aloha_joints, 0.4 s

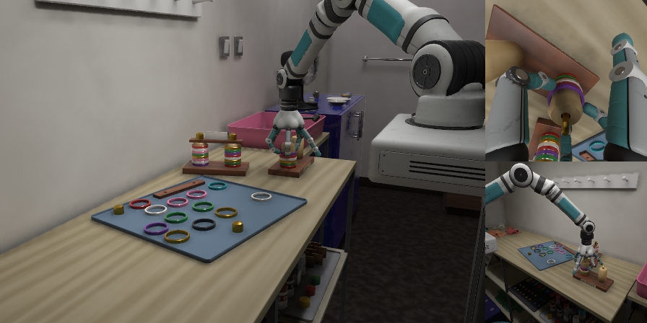R joints 40 53 80 0 47 -114, 546 -404 74, 0 -1 -100, 27 96 -1, 56, tips 0 -38 138, 101 -33 139, 21 29 136, -21 28 136, -105 -34 136. Torso joints 741. Base. Camera 36 965 443, 43 -86 -27, -89 -45 0
[0.693, 0.919, 1.392, -0.006, 0.826, -1.984, 0.36, 0.000, -0.038, 0.138, 0.101, -0.033, 0.139, 0.021, 0.029, 0.136, -0.021, 0.028, 0.136, -0.105, -0.034, 0.136, 0.741, 0.000, 0.000, 0.000]

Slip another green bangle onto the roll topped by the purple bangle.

[0.672, 0.798, 1.439, -0.005, 0.900, -1.964, 0.39, 0.000, -0.039, 0.141, 0.108, -0.035, 0.134, 0.023, 0.032, 0.141, -0.023, 0.032, 0.140, -0.110, -0.036, 0.132, 0.741, 0.000, 0.000, 0.000]
